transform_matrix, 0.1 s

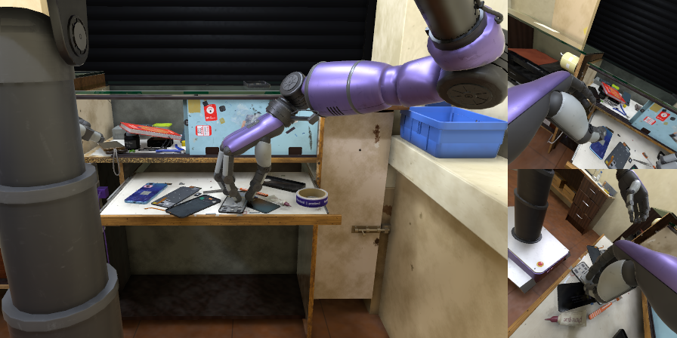R 556 -255 32, -1 5 -100, -18 98 5, 11, tips 27 66 215, 36 101 218, 7 104 218, -22 104 213, -48 108 191. L 538 168 221, 57 -64 -51, -77 -64 -5, 86, tips 26 -26 218, 37 -138 219, 7 -138 219, -22 -139 213, -48 -143 191. Camera -452 -272 434, 95 -1 -31, -1 -100 0
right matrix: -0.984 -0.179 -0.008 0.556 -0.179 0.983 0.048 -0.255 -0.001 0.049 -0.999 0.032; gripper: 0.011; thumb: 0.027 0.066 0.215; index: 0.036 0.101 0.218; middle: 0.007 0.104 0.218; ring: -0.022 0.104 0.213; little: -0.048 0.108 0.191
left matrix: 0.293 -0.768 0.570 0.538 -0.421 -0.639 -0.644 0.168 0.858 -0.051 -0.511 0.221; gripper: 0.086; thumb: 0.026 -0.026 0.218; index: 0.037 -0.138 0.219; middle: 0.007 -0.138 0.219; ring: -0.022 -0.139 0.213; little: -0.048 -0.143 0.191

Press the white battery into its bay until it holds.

right matrix: -0.984 -0.180 -0.005 0.556 -0.180 0.983 0.044 -0.255 -0.003 0.044 -0.999 0.029; gripper: 0.000; thumb: 0.027 0.075 0.213; index: 0.036 0.096 0.216; middle: 0.007 0.102 0.218; ring: -0.022 0.101 0.213; little: -0.049 0.104 0.191
left matrix: 0.293 -0.768 0.570 0.538 -0.422 -0.639 -0.643 0.168 0.858 -0.052 -0.511 0.221; thumb: 0.027 -0.026 0.218; little: -0.048 -0.142 0.191
